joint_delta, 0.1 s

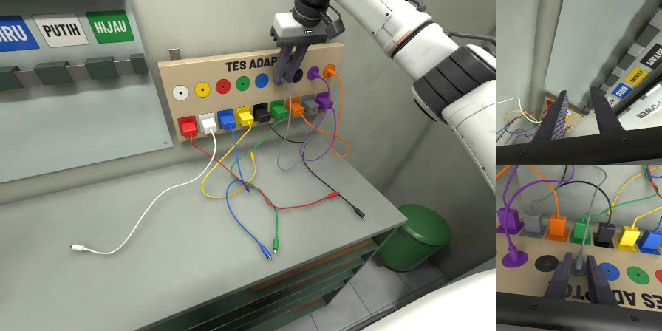R joints 94 37 -63 57 68 -93 17, 677 -353 268, 40 -1 -91, 3 100 1, 26. L joints -27 52 38 121 -72 37 83, 488 360 246, 86 -50 -12, 37 45 81, 40. Torso joints 376. Base. Head -22 43. Camera 147 -31 500, 68 -27 -68, -38 -93 0

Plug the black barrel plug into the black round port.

R503504502508502493504500 B500500500 E500500
